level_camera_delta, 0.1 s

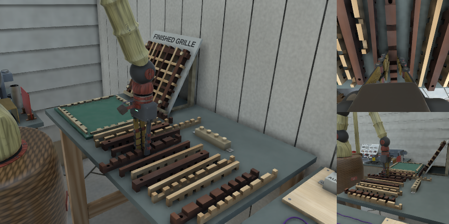R -75 506 876, 0 100 0, 66 -1 -76, 23. Base. Camera 1386, 1 39 92, 100 -2 0

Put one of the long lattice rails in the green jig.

R500491501500500500477 B500500500
